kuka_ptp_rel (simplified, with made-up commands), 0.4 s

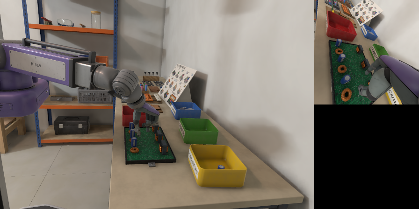R joints 38 85 44 36 -75 -79, 548 -245 91, 0 -1 -100, 83 56 0, 17, tips 15 23 122, 15 72 123, 6 36 87, -8 31 79, -18 32 70. Torso joints 687. Base. Camera 372 -958 417, 28 92 -28, 96 -28 6

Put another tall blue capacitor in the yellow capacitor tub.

PTP_REL {A1 -0.05, A2 -5.24, A3 -21.0, A4 1.59, A5 2.34, A6 -5.83}
GRIP(16.0)
